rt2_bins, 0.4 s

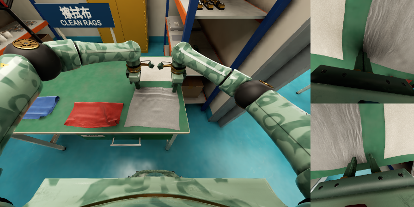R 589 -108 816, 0 -1 -100, 100 -1 0, 34. L 600 102 814, -2 0 -100, -100 -1 2, 2. Base. Head 0 56. Camera 178 0 1264, 56 0 -83, 0 -100 0

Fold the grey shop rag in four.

0 128 128 123 128 128 128 176 128 128 128 128 128 128 255 128 128 128 128 128
